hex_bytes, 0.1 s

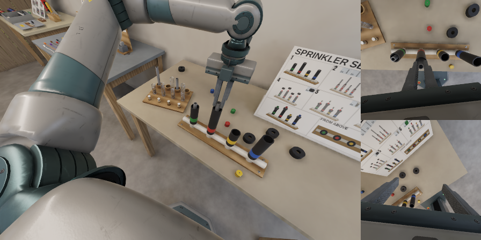R 566 152 240, 0 100 0, 9 0 -100, 128. L 143 343 367, 0 100 0, 88 0 -47, 16. Base. Camera 570, 0 77 64, 100 0 0

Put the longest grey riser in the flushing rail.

800800800800800800000804804805800800800FFF800800800
